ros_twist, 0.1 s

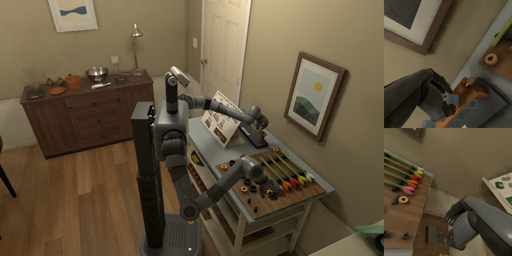R 534 -309 212, -2 0 -100, 100 1 -2, 25, tips 17 26 123, 25 67 125, 6 68 125, -13 40 67. L 644 399 142, -11 34 -93, -94 -34 -2, 23, tips 16 -27 123, 25 -66 124, 6 -68 125, -14 -43 56. Base. Camera 182 -1159 1186, -2 83 -56, 100 3 0

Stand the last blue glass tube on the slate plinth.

right_twist: {linear: {x: 0.000, y: 0.000, z: 0.000}, angular: {x: 0.00, y: 0.00, z: 0.00}}
right_gripper: {position: 0.025}
right_thumb: {thumb_x: 0.000, thumb_y: 0.000, thumb_z: 0.000}
right_index: {index_x: 0.000, index_y: 0.000, index_z: 0.000}
right_middle: {middle_x: 0.000, middle_y: 0.000, middle_z: 0.000}
right_ring: {ring_x: 0.000, ring_y: 0.000, ring_z: 0.000}
left_twist: {linear: {x: 0.000, y: 0.000, z: 0.000}, angular: {x: 0.00, y: 0.00, z: 0.00}}
left_gripper: {position: 0.009}
left_thumb: {thumb_x: -0.010, thumb_y: 0.100, thumb_z: 0.020}
left_index: {index_x: 0.000, index_y: -0.030, index_z: 0.010}
left_middle: {middle_x: 0.000, middle_y: -0.040, middle_z: 0.020}
left_ring: {ring_x: 0.000, ring_y: 0.000, ring_z: 0.000}
cmd_vel: {linear: {x: 0.000, y: 0.000}, angular: {z: 0.00}}
